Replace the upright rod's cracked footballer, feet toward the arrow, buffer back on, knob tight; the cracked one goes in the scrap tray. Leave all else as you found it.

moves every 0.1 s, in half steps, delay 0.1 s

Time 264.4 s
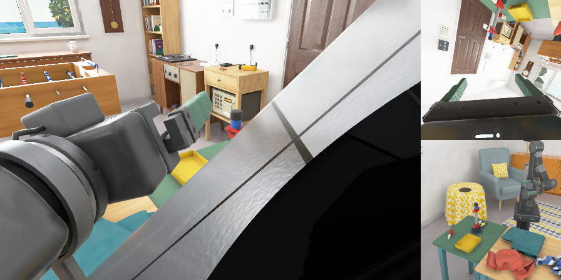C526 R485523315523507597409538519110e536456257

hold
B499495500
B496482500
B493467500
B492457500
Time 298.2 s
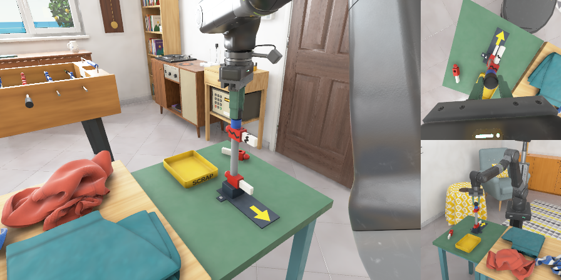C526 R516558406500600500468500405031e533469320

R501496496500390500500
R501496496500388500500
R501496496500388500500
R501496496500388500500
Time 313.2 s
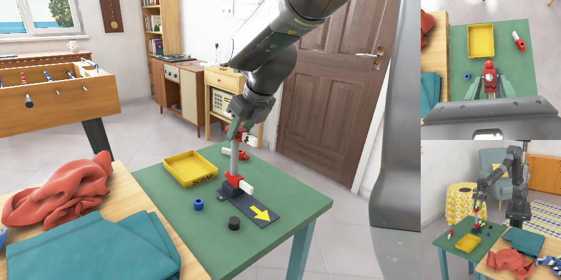C526 R517571406475590534580500560033e540463310

hold
hold
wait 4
R500478498
R501458496
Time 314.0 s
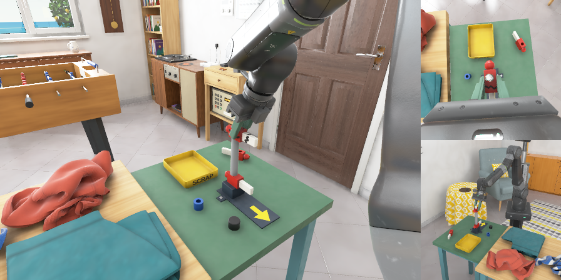C526 R517571405475591534580500560023e540463310

R501442496
R500438498
R500432498
R498434500
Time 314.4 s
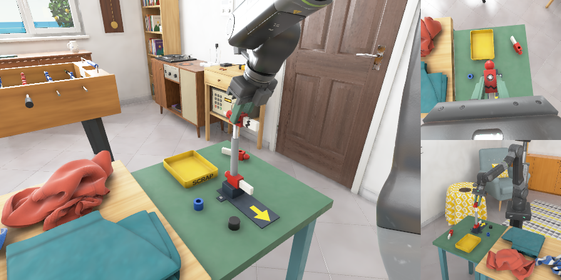C526 R517559405475591534580500560023e541461305

R488440508
R474454520
R452480542
R431510559
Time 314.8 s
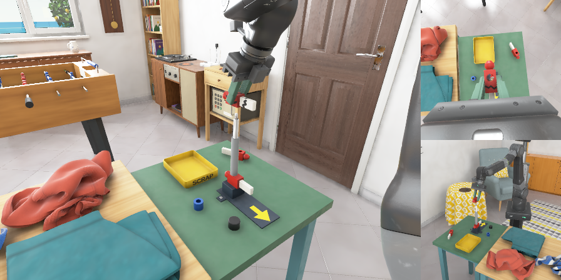C526 R513547409475591534580500559023e542460302

R421540570502502500500
R421558570
R428578565
R436592556
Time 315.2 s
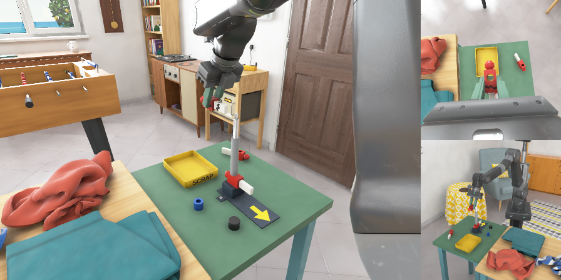C526 R497557424475591534581500559023e532468317

R445602547502502502500
R452608540
R459612536
R462614532
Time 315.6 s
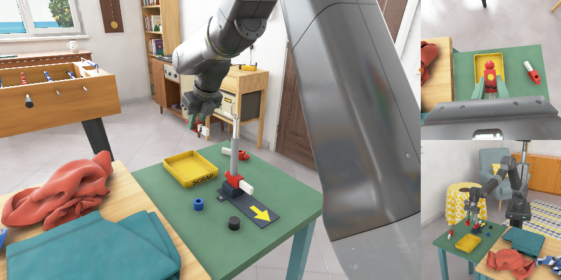C526 R485580435475590535581500558023e522480334

R469610527
R476600520500502500500
R486572510
R496546501
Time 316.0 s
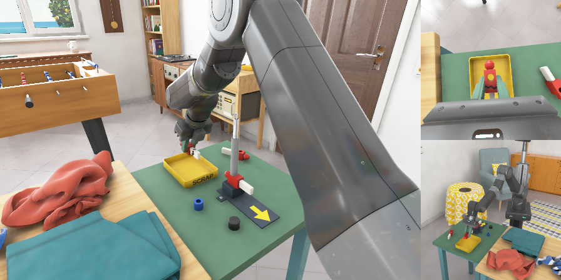C526 R479603440476591534582500558023e514495346

R500520498502500500500
R500508498
R500500498
hold
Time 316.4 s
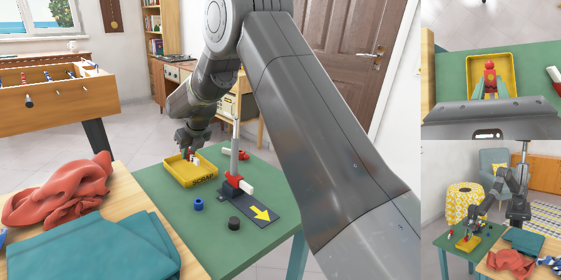C526 R478608441475590535582500557023e512499348

hold
R500516498
R500534498
R500540498
R500532498
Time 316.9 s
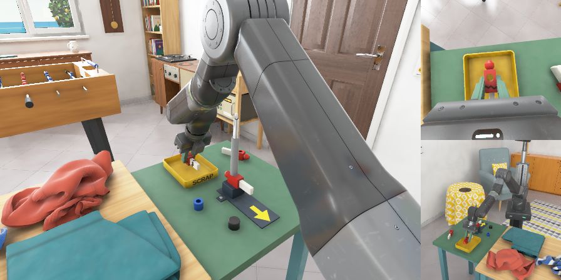C526 R478613441476590535582500557023e511501350

R501524496
R501518496
hold
R500500498
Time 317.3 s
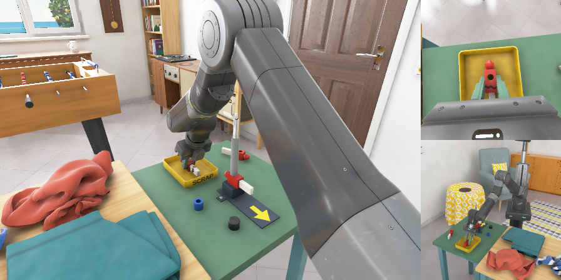C526 R478618441475590535582500557023e510504352

hold
hold
R500498498500500500521
hold
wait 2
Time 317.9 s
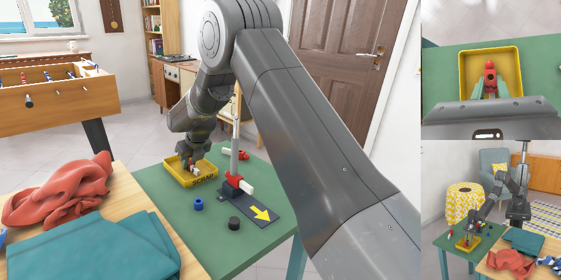C526 R478618441475590535582500557036e510504352

hold
hold
R505474493
R512452488500502500500
R524442492496516497500
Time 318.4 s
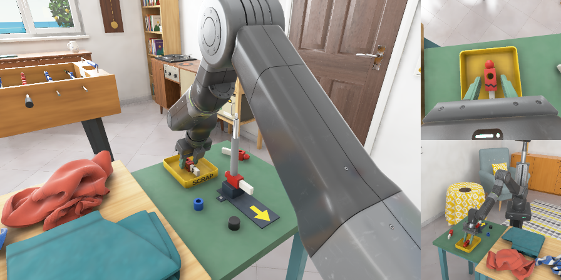C526 R479615440475590535582500557044e511503351

R536452500492534497500
R547468510485558493500
R556482516479578492500
R558490518476588496500
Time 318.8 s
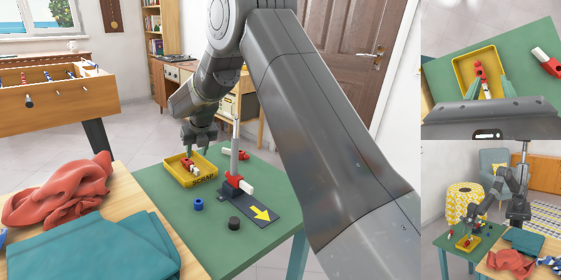C526 R487606441490594533596501528044e513498348

R558490518476590500500
R554490517475590504500
R552490517476590508500
R550490517478590510500
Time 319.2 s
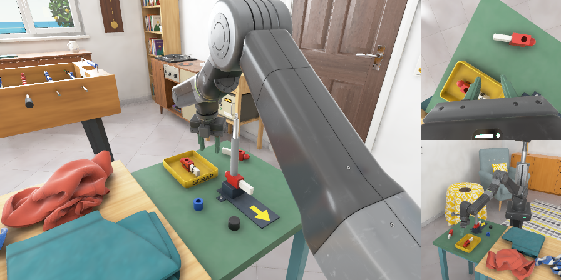C526 R499605445506599515592501462044e514505354

R548490516481590515500
R546492518484590520500
R545490520486588522500
R543488522490588523500
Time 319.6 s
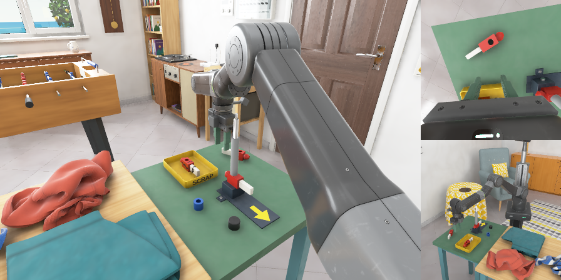C526 R510603450498600499548501412044e521513362

R543488524496590524500
R544488526500590524500
R544492528504586525500
R540500527506576521500
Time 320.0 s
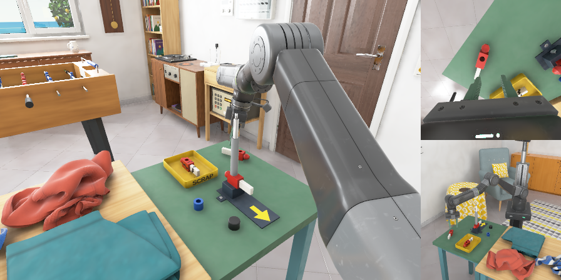C526 R519601456480598504482500402044e532513365

R535510522507562517500
R524522512505536509500
R513528504
R506520501
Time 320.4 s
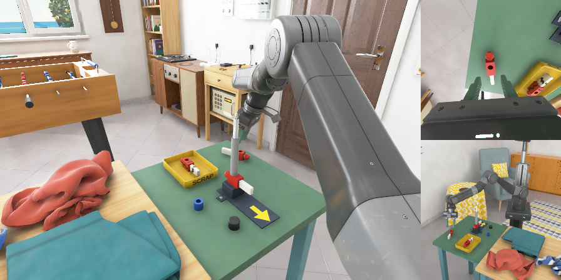C526 R526605460474595516448500415044e538511365

R502508498
hold
R500498498
hold
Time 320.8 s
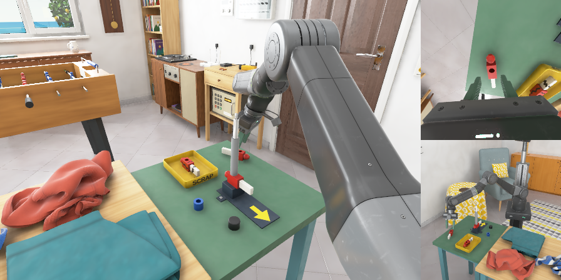C526 R526607460474595516448500415044e538512366

hold
hold
R497518495500500500497
R495538495500498500500
R494544497
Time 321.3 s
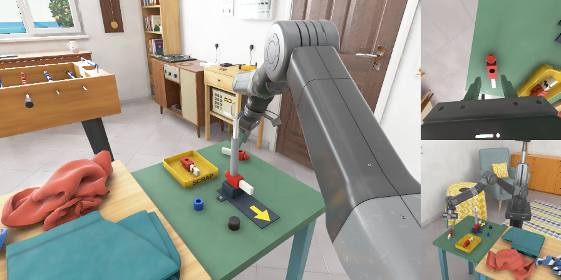C526 R526608460474595516448500415044e538513366

R494538499502498500500
R496530497
R498524498
R500512498
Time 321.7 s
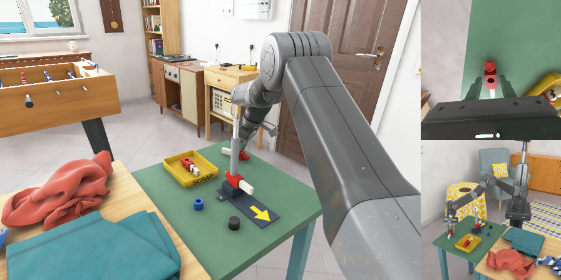C526 R525618460474595516449500414041e537518369

R500504498
R500498498
R500498498500500500460
hold
hold
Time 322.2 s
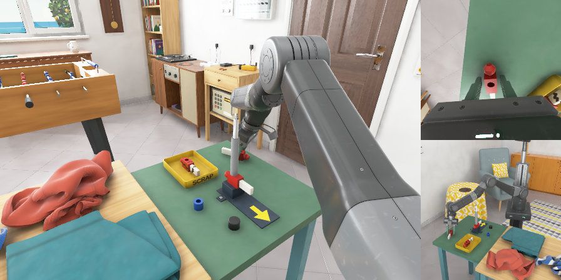C526 R524620460474595516449500414041e537519369

hold
hold
hold
hold
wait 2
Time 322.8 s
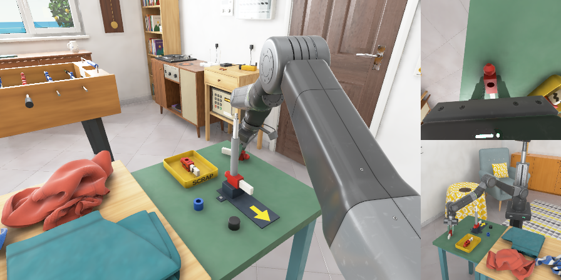C526 R524620460474595516449500414023e537519369

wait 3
R501472496
R503442492500494500500
R509414481500470500500
R516402466500442500500
R522396455500422502500
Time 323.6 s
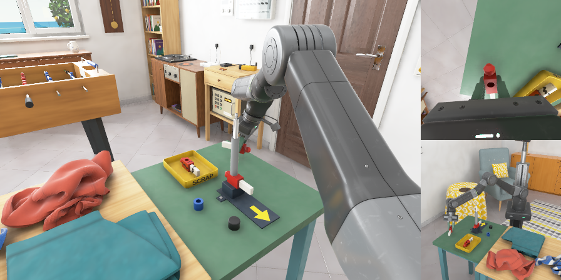C526 R525609459473595514457501410023e538513366

R525394448498408502500
R530394444498402500500
R530394442498402500500
R529394440498402500500
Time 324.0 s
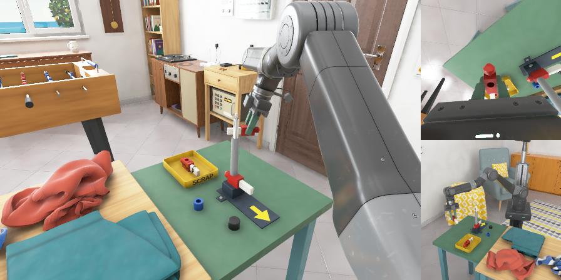C526 R531587449470595494520501402023e542505362

R525396437500402500500
R514400429500402500500
R503404423498402500500
R486414416498402500500
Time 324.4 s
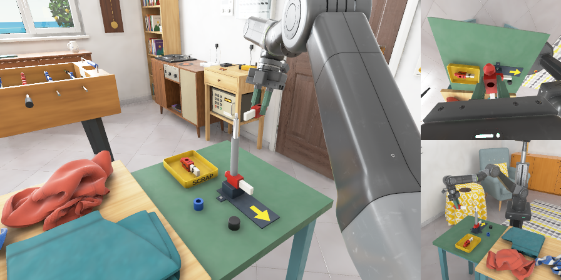C526 R536565436481595476580501440023e542497357

R472428414498402498500
R455444411498402498500
R442462413498404500500
R438482422500412500500
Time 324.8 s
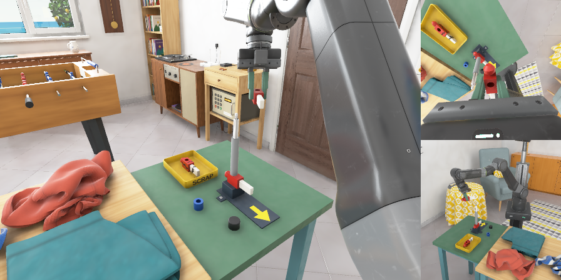C526 R530550418503595470600500508023e535485343

R444498438500426500500
R462516459500456500500
R481528479500482500500
R495520491
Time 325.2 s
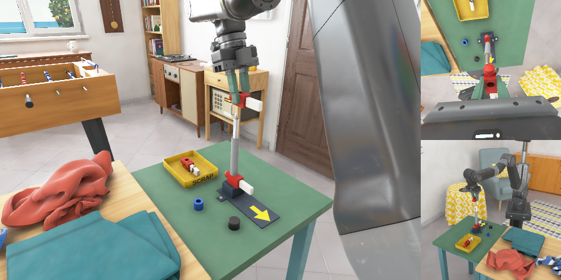C526 R518550405518595475581500558023e527476330

hold
R501498496
hold
hold
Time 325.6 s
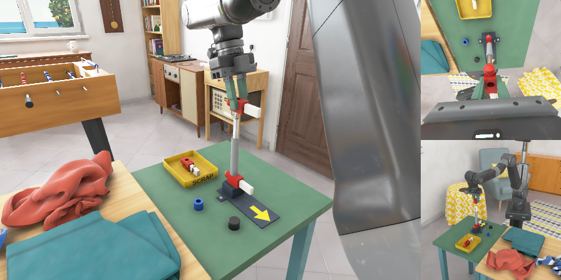C526 R518552404518595475581500559023e527476330

hold
R500506498
R500514498
R500520498
R501522496500500500500
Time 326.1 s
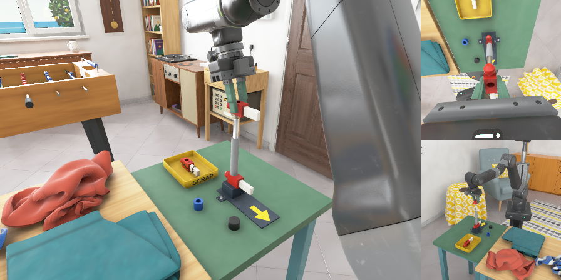C526 R518554404518595475581500559023e527477331

R501520496
R498518498
R500526498
R501538496
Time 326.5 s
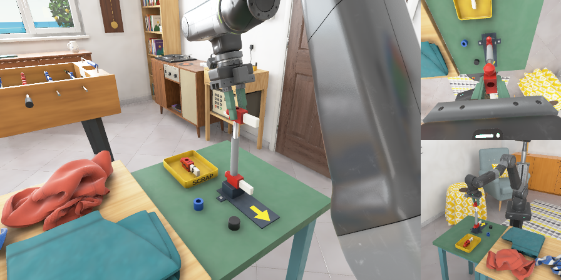C526 R518559404518595475581500559023e527477332

R501544496
R501546496
R503536496
R503522496
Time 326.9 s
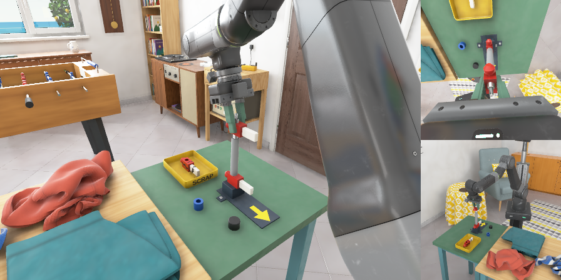C526 R518569404518595475581500559023e526479334

R501508496
hold
hold
R503498496500500500521
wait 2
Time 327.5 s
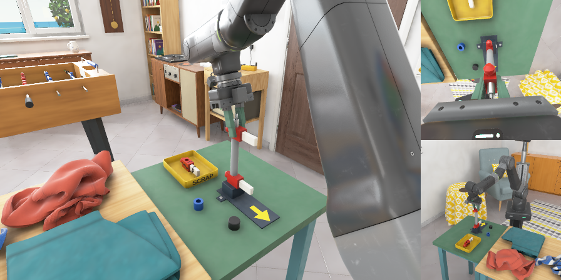C526 R518571404518595475581500559023e525480335

hold
hold
hold
R498476498
R498450498
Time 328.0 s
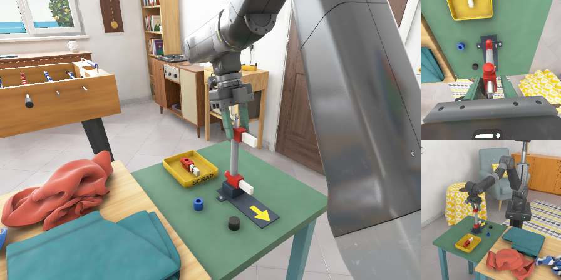C526 R518571404518595475581500559044e525480335

R501428496
R500422490
R494438477504500503500
R486468463509500506500
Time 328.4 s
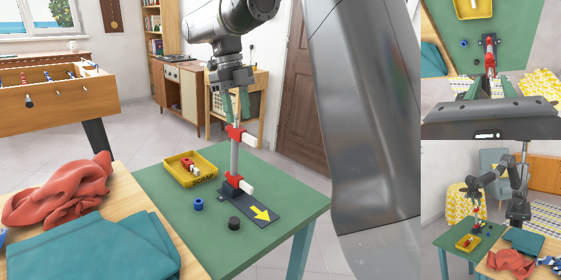C526 R518558404518595475581500559044e527477331

R473504447516502511500
R460536438523502518500
R451568445529500521500
R448592459532502524500
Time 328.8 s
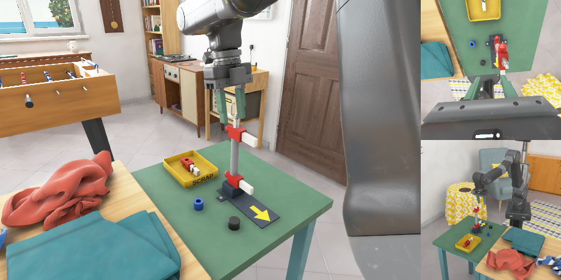C526 R512558394510599486581500558044e530468318

R448604475534502524500
R447606487534502524500
R448610497534502524500
R453610504532502524500
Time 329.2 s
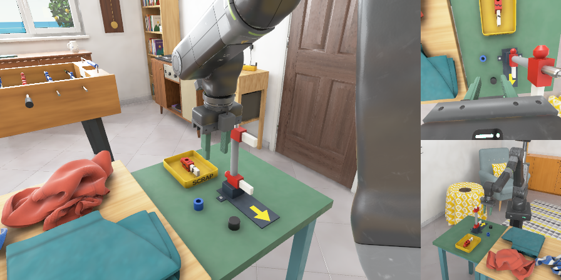C526 R499583388491599514582500557044e527467312

R462602506529500521500
R473590505524500516500
R486568502
R494544501506500503500
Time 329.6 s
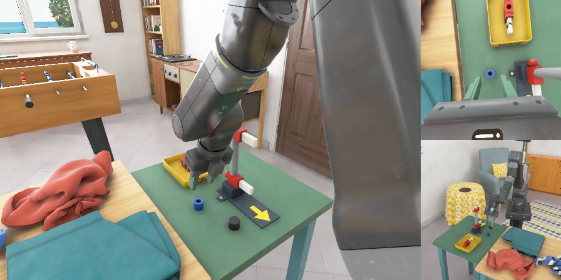C526 R492602389479593531582500557044e520472319

R498522500
R500508498
hold
hold
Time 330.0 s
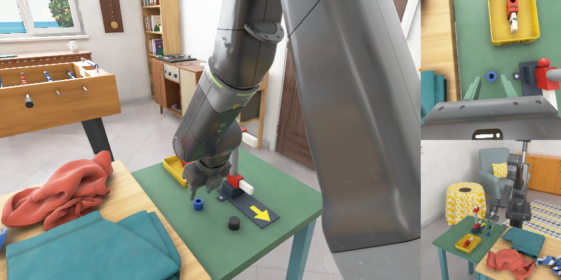C526 R491608389478592533582500557044e517475323

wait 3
R500518502
R497536506
R497540508
R497534506
